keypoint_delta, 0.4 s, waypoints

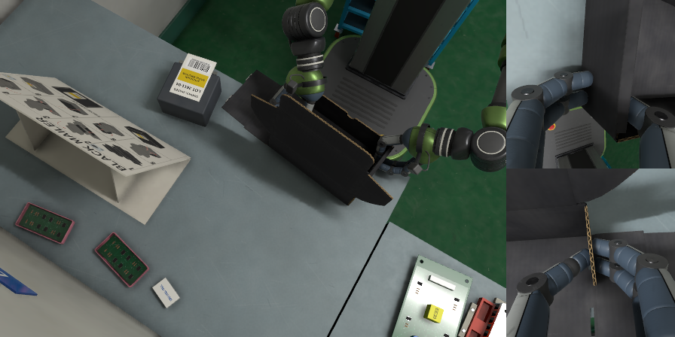R 81 958 437, -43 73 -53, -79 -1 62, 0, tips 0 -5 144, 12 8 145, -12 8 146. L 320 977 349, -50 87 -3, -71 -38 59, 5, tips 0 15 144, 12 -6 143, -12 -9 143. Base. Camera 1812, 1 95 32, 100 -1 0

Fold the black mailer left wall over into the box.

R499503500501501500501501500t500526485i500477487m500474484 L474494517549524465544511471t500474485i500511495m500515493 B500500500
